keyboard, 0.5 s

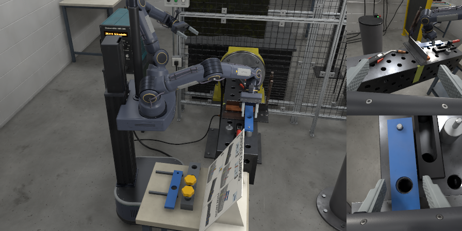R 394 1012 1526, -10 86 -51, -98 0 19, 58. L 99 751 2055, 73 30 -61, -63 -6 -78, 110. Base. Camera 1177, -1 55 83, 100 2 0

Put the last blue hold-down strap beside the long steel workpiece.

R> a71 r36 s46 x3
